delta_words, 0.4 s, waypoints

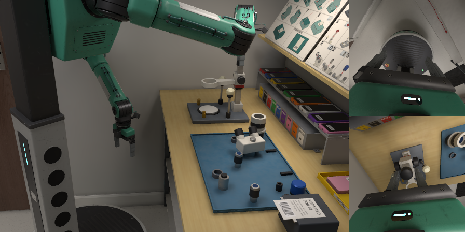R 302 436 1493, 2 100 0, 3 0 -100, 43. L -220 842 1399, 0 100 0, 68 0 -73, 110. Base. Camera 1494, 1 43 90, 100 -2 0

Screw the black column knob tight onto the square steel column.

R down 1 away 1 tipnear 1 ccw 55 L right 0 tipaway 0 B500500500
